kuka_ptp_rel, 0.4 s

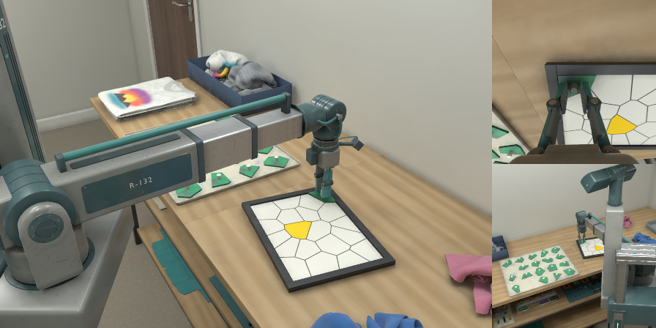R joints -35 89 116 114 0 -89 14, 617 396 37, 0 0 -100, 36 -93 0, 21. Torso joints 588. Base. Camera 452 -683 743, -3 87 -50, 100 2 -3

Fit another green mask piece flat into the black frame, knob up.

PTP_REL {A1 -1.41, A2 1.99, A3 -4.1, A4 -4.1, A5 -0.01, A6 -1.94, A7 0.90}
